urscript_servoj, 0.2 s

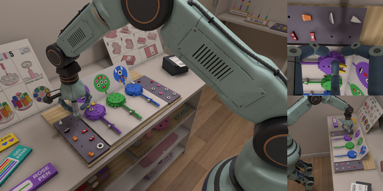R joints -8 44 77 -2 51 45, 575 87 75, -1 0 -100, 81 -58 0, 28, tips 0 -22 132, 19 11 132, -19 11 132. Torso joints 272. Base. Camera 60 393 606, 44 -65 -62, -80 -59 4
servoj([-0.1472, 0.7706, 1.3488, -0.0308, 0.8899, 0.7880])
rq_move(205)
set_thumb([0.000, -0.022, 0.132])
set_index([0.019, 0.011, 0.132])
set_middle([-0.019, 0.011, 0.132])
set_torso([0.272])
set_base([0.000, 0.000, 0.0000])

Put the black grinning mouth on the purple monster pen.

servoj([-0.2024, 0.7886, 1.3309, -0.0386, 0.8918, 0.9959])
set_base([0.000, 0.000, 0.0001])
